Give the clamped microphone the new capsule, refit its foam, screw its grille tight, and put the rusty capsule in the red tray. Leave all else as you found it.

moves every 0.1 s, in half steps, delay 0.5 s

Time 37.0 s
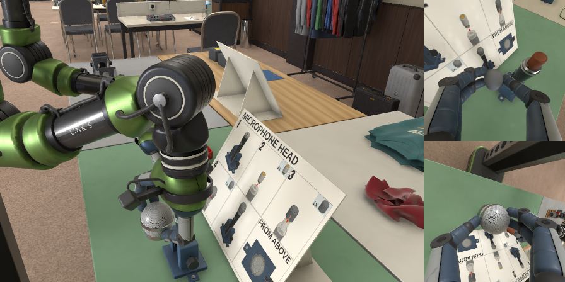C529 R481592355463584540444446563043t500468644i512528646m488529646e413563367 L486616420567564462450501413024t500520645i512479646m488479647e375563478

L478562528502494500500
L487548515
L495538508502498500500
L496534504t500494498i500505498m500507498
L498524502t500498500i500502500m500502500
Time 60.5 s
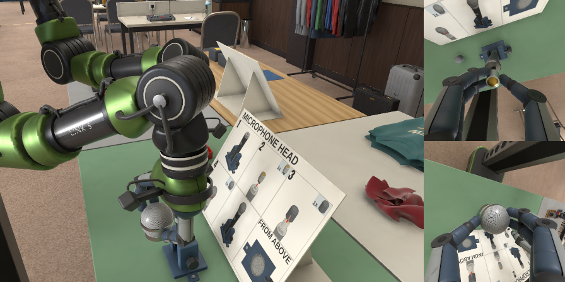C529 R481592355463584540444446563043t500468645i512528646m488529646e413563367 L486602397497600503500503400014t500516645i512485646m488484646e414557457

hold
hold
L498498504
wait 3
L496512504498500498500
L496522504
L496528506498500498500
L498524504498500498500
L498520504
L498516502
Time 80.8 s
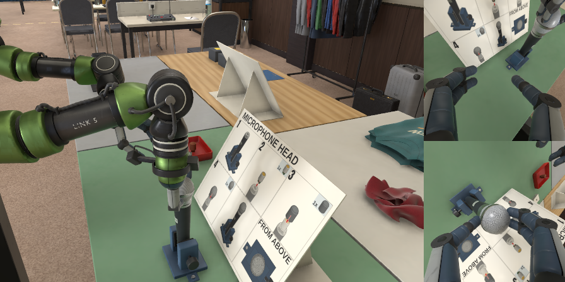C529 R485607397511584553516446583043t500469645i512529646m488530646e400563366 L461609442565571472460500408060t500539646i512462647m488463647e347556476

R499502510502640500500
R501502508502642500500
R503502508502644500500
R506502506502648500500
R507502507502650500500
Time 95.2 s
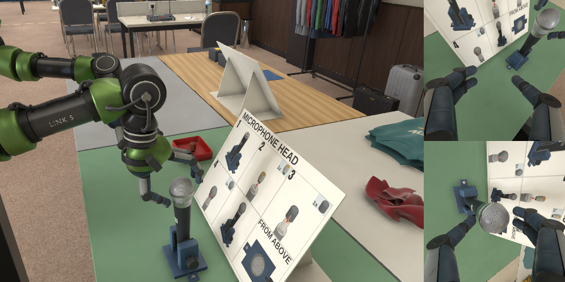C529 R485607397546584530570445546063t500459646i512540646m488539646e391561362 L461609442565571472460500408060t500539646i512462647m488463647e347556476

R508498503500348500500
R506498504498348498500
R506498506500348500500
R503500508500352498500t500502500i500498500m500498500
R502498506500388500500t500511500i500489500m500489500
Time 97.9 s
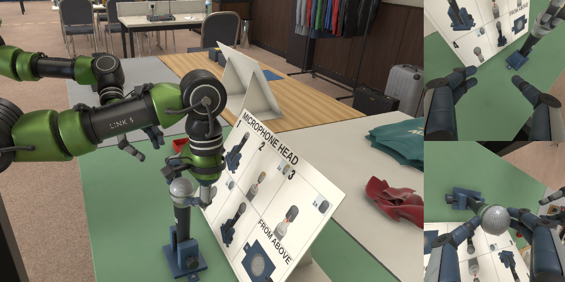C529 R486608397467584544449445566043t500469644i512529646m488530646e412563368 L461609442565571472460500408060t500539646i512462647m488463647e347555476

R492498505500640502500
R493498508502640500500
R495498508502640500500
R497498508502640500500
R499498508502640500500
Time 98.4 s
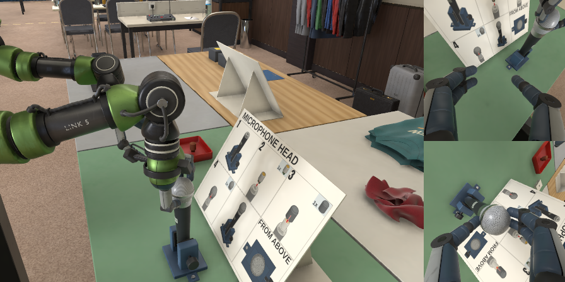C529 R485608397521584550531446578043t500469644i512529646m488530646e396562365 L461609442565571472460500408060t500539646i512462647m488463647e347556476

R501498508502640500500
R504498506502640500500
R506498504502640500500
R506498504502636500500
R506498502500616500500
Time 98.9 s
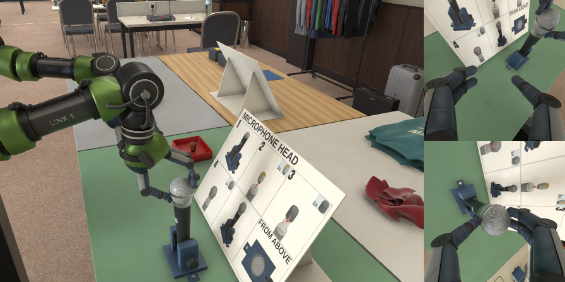C529 R485608398554584508583445514043t500469644i512529646m488530646e392561359 L461609442565571472460500408060t500539646i512462647m488463647e347556476

R504498500500592500500
R502498498502572500500
R502498496502564498500
R502498496500562498500
R502498496500564500500
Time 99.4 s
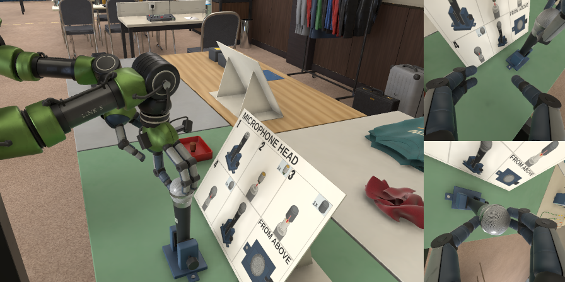C529 R485608399535584458555445437043t500469644i512529646m488529646e404563364 L461609442565571472460500408060t500539646i512462647m488463647e347556476

R502498496500564500500
R502498496500560498500
R500498496500544498500
Rt500528491i500479494m500476492
hold
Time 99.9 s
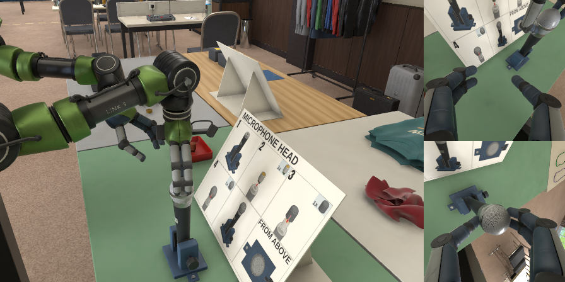C529 R486608399507584446511446417043t500469644i512529646m488529646e411563369 L461609442565571472460500408060t500539646i512462647m488463647e347556476

hold
hold
hold
hold
Rt500515497i500490498m500487497
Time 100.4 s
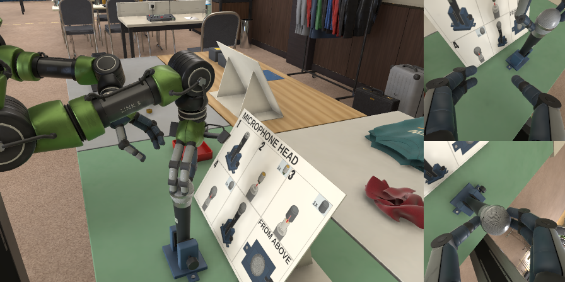C529 R487608399487584448482446417043t500469644i512528646m488531647e416563371 L461609442565571472460500408060t500539646i512462647m488463647e346555476

Rt500499500i500499500m500499500
Rt500499500i500501500m500501500
Rt500498500i500503500m500503500
Rt500498500i500503500m500504500
Rt500493500i500509500m500509500
Rt500488500i500513500m500510499
Ri500510500
R500500498t500495501m500505500
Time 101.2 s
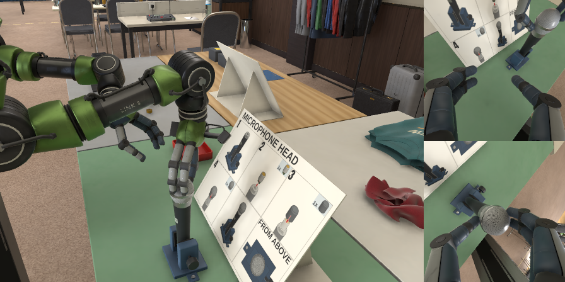C529 R486607399487584448481446418047t500466645i512529646m488531647e416563371 L461609442565571472460500408060t500539646i512462647m488463647e346555476

Rm500502500
R498490500i500501500m500501500
R498474504t500501500i500501501
R501448510t500499500i500502501m500502500
R503420516
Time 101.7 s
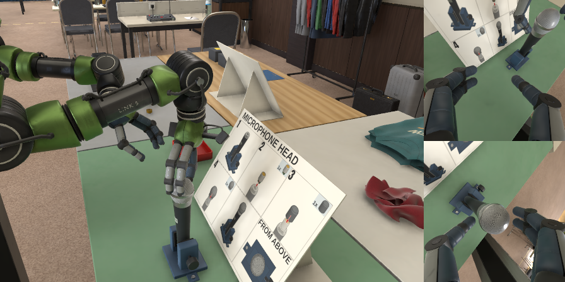C529 R486608399487584448480446418068t500456645i512541646m488541647e415563371 L461609442565571472460500408060t500539646i512462647m488463647e347556476

R493404515498500498500t500498500i500502500m500502500
R473400508498498496500
R443416489499494492500
R412444469499492486500
R389468453499490484500
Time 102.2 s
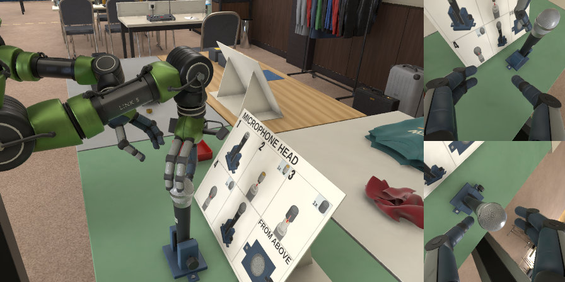C529 R486604399487584448480446418071t500455646i512544647m488543646e416563372 L461609442565571472460500408060t500539646i512462647m488463647e347556476

R384482449499490482500
R397486454499490486500
R423490464499492490500
R452494476498494494500
hold
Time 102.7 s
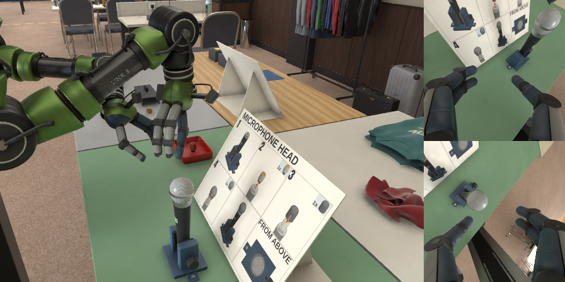C529 R479586400492585447479447418074t500453646i512545647m488545647e414563370 L461609442565571472460500408060t500539646i512462647m488463647e347556476

hold
R498498500
hold
hold
hold
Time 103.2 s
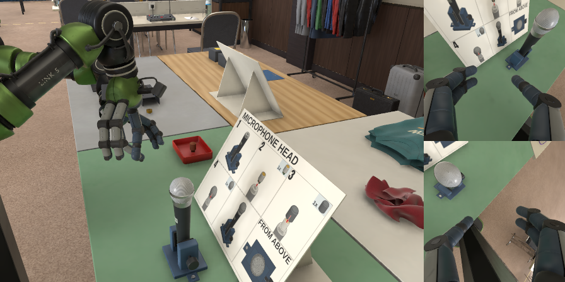C529 R460583391505585447480449417074t500453646i512545647m488545647e394561354 L461609442565571472460500408060t500539646i512462647m488463647e347556476

hold
hold
hold
R500500500
R500502500
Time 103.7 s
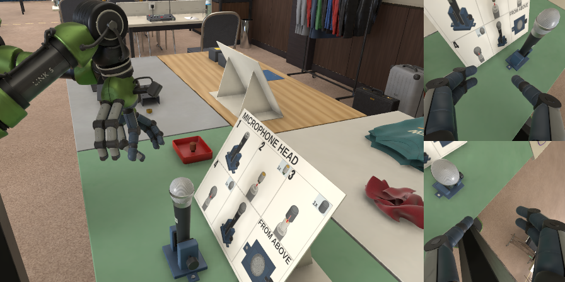C529 R459583391505584447480448417074t500453646i512545647m488545647e393561353 L461609442565571472460500408060t500539646i512462647m488463647e347556476

hold
hold
hold
hold
hold
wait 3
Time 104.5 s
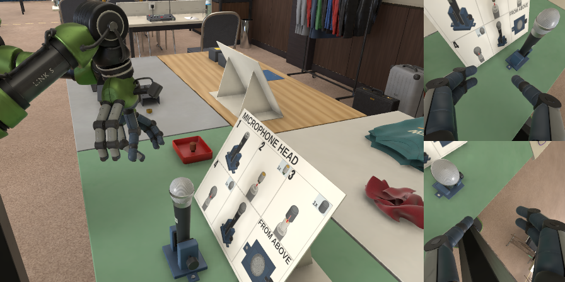C529 R459583391505584447480448417074t500453646i512545647m488545647e393561353 L461609442565571472460500408060t500539646i512462647m488463647e347556476

hold
hold
hold
hold
hold
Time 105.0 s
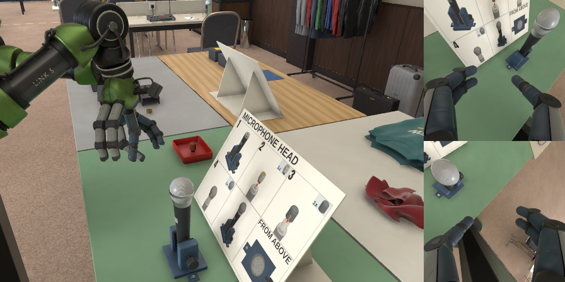C529 R459583391505584447480448417074t500453646i512545647m488545647e393561353 L461609442565571472460500408060t500539646i512462647m488463647e347556476

done
